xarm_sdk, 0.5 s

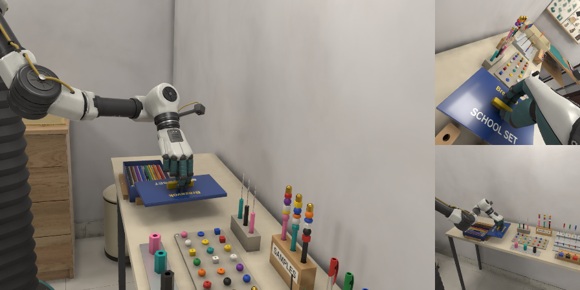R 296 -630 87, 0 0 -100, -37 -93 0, 7, tips 15 36 124, 23 58 125, 6 57 126, -10 40 59, -21 40 54. Base. Camera -397 -1333 494, 73 62 -29, 66 -75 5
arm.set_servo_cartesian([295.6, -630.3, 87.4, 179.9, 0.1, -22.0])
arm.set_gripper_position(58)
arm.move_thumb(15.3, 36.2, 124.4)
arm.move_index(23.4, 58.5, 125.4)
arm.move_middle(5.7, 57.1, 125.7)
arm.move_ring(-9.6, 39.9, 59.3)
arm.move_little(-21.3, 39.8, 53.8)
base.move(0.0, 0.0, 0.0)

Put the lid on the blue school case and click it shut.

arm.set_servo_cartesian([327.8, -513.3, 105.4, 180.2, 0.2, 23.4])
arm.set_gripper_position(0)
arm.move_thumb(17.1, 56.6, 116.4)
arm.move_index(21.7, 49.0, 122.1)
arm.move_middle(5.6, 46.5, 120.3)
arm.move_ring(-10.6, 41.7, 56.8)
arm.move_little(-21.4, 41.3, 51.2)
base.move(0.1, -0.1, 0.0)
